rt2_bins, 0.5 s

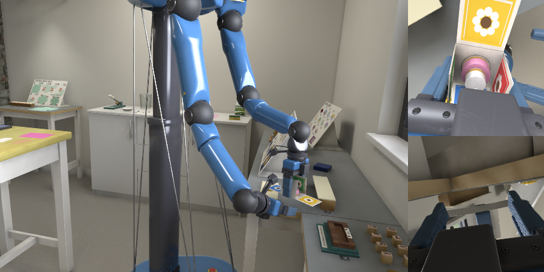R 444 -158 847, 31 88 -37, -94 33 0, 94. L 472 -74 879, 0 0 -100, -41 -91 0, 66. Base. Camera 619 -1194 1318, -41 89 -22, 90 42 4

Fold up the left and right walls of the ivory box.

0 143 171 127 128 128 128 1 128 128 126 128 128 142 79 128 128 128
